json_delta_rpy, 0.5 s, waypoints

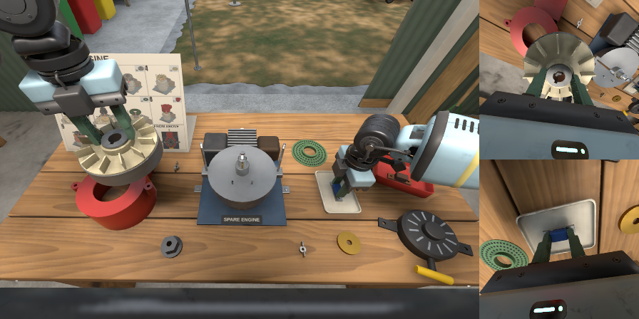R 483 -283 30, -1 0 -100, -100 0 1, 32. L 447 230 278, 0 0 -100, 25 -97 0, 48. Base. Head 0 52. Camera 181 0 544, 62 0 -79, 0 -100 0

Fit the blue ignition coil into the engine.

{"right": {"position": {"x": 0.0, "y": 2.0, "z": 16.0}, "rotation": {"roll": 0.0, "pitch": 0.0, "yaw": 0.5}, "grip": 0.17}, "left": {"position": {"x": -0.4, "y": -0.2, "z": 2.5}, "grip": 0.29}, "base": {"forward": -0.1, "left": 0.2, "turn_left": 0.0}}
